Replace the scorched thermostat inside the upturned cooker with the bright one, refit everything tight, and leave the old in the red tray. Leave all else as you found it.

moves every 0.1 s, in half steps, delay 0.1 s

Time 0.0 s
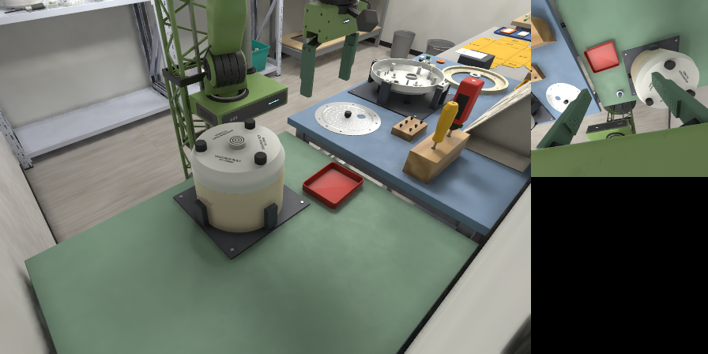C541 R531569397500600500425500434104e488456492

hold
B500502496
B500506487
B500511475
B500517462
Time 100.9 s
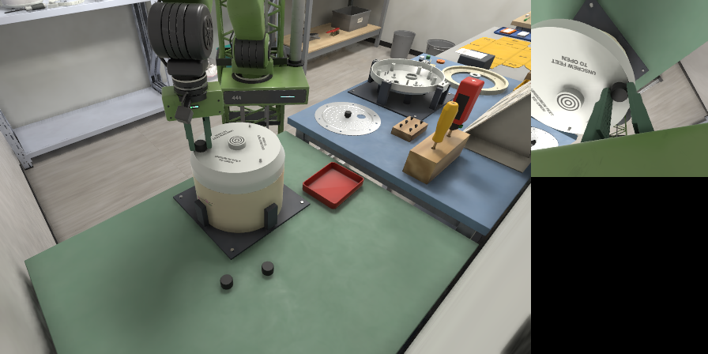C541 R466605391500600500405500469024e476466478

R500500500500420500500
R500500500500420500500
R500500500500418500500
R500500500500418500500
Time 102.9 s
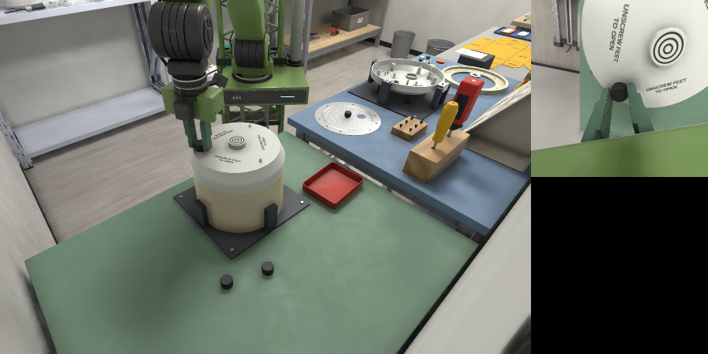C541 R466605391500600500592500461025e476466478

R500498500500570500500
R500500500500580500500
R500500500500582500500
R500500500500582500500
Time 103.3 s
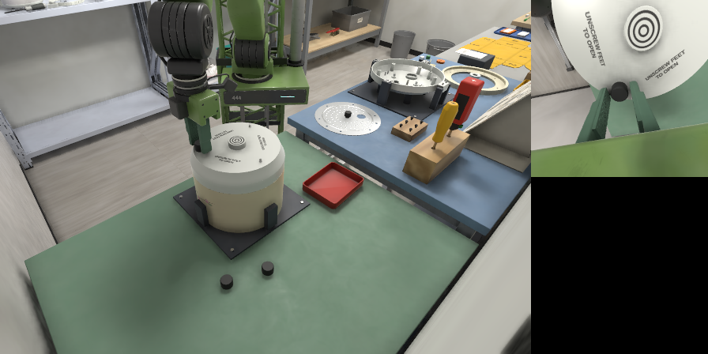C541 R466605391500600500563500423033e476466478

R500500500500582500500
R500500500500582500500
R500500500500582500500
R500500500500582500500
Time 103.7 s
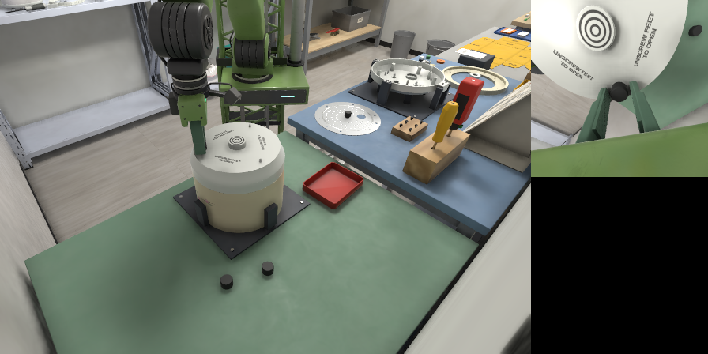C541 R466605391500600500506500400033e476466478

R500500500500582500500
R500500500500582500500
R500500500500582500500
R500500500500582500500
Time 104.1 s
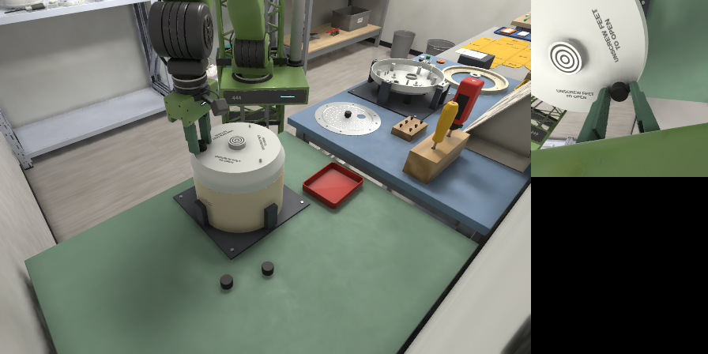C541 R466605391500600500447500415033e476466478

R500500500500582500500
R500500500500582500500
R500500500500582500500
R500500500500582500500
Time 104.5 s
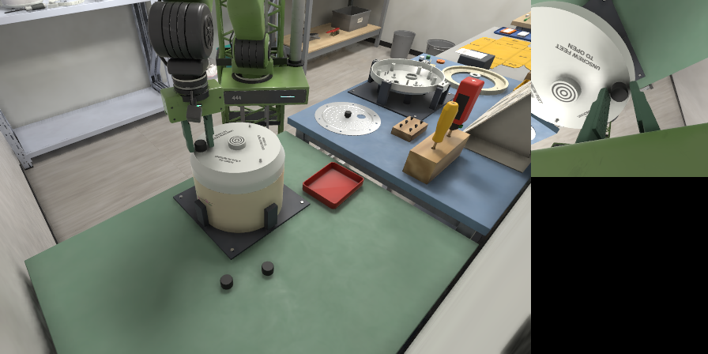C541 R466605391500600500407500463033e476466478

R500500500500582500500
R500500500500582500500
R500500500500582500500
R500500500500582500500
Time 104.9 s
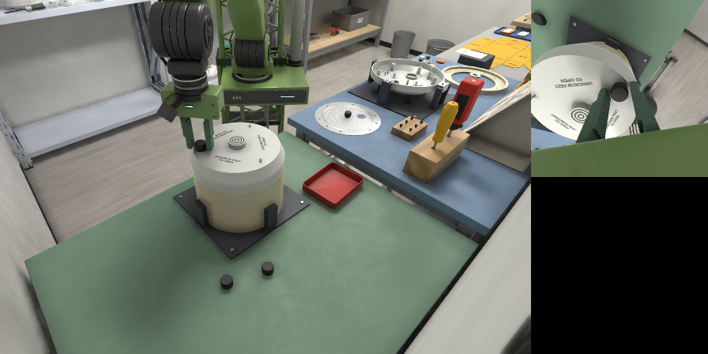C541 R466605391500600500403500524033e477466478

R500500500500582500500
R500500500498582500500
R500500500498582500500
R500500500500582500500
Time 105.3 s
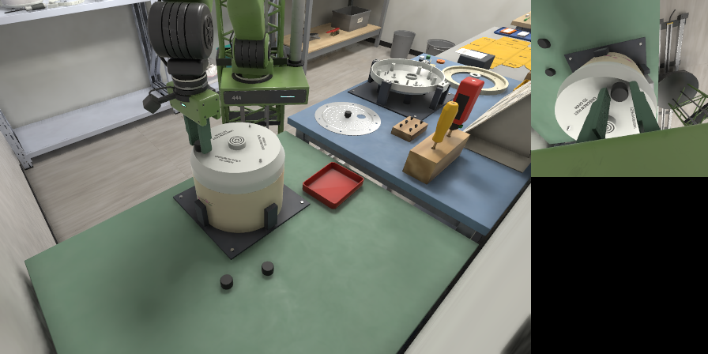C541 R466605391500600500435500576033e477466478

R500500500500582500500
R500500500500582500500
R500500500500582500500
R500500500500582500500
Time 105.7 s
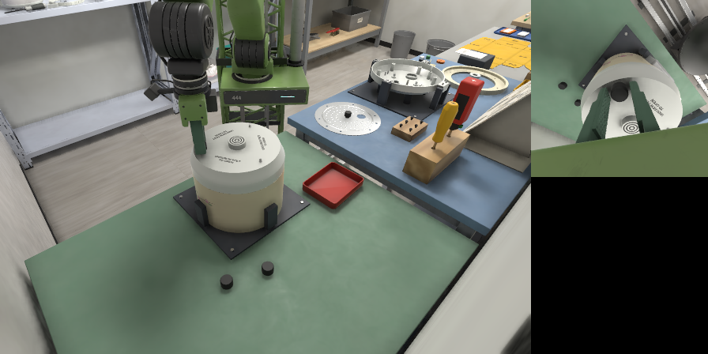C541 R466605391500600500492500600033e477466478

R500500500500582500500
R500500500500582500500
R500500500500582500500
R500500500500582500500
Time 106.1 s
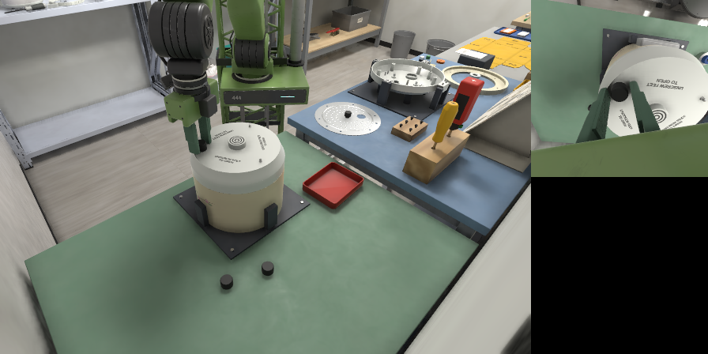C541 R466605391500600500552500585033e476466478

R500500500500582500500
R500500500500582500500
R500500500498582500500
R500500500498560500500
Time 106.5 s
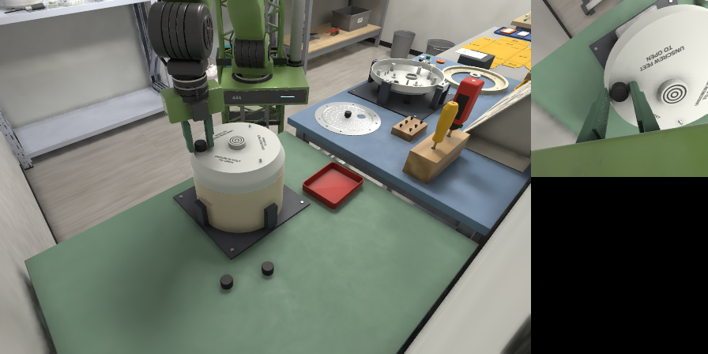C541 R466605391500600501592500539033e476466478

R500500500500528500500
hold
hold
R500500500500498500485
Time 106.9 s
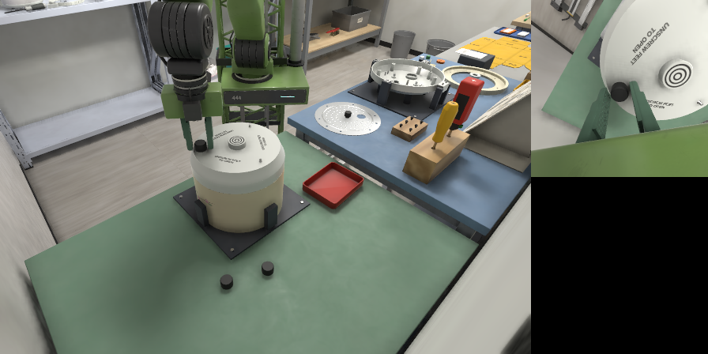C541 R466605391500600500599500511033e476466478

hold
hold
hold
hold
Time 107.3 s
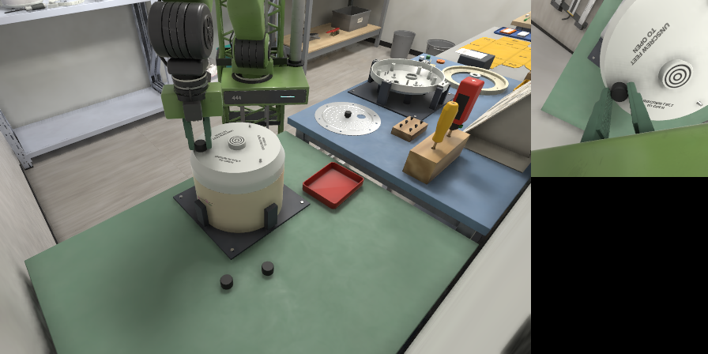C541 R466605391500600500599500512025e476466478

hold
R500500500500492500490
R500500500500462500500
R500500500500434500500
